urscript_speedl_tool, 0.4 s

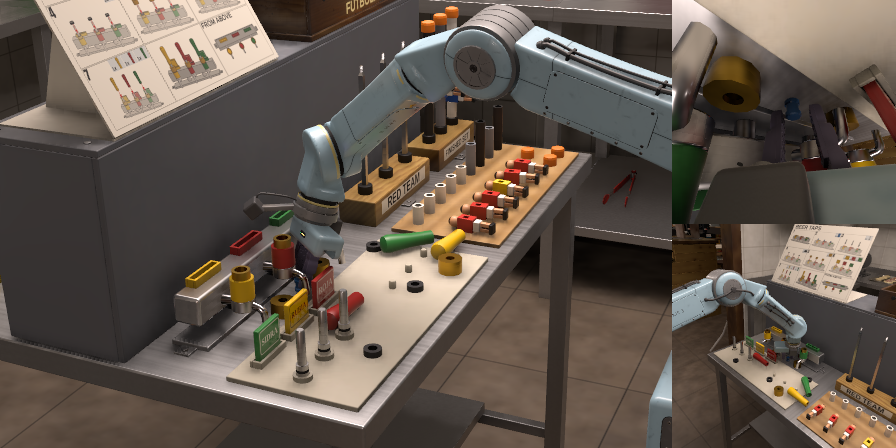R -87 716 1501, -31 94 -13, 40 0 -92, 26. Base. Camera 741, -2 39 92, 100 4 0

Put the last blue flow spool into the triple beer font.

speedl(in_tool([0.000, 0.002, 0.001, 0.01, -0.02, 0.00]), a=5)
rq_move(213)
set_base([0.000, 0.000, 0.000])
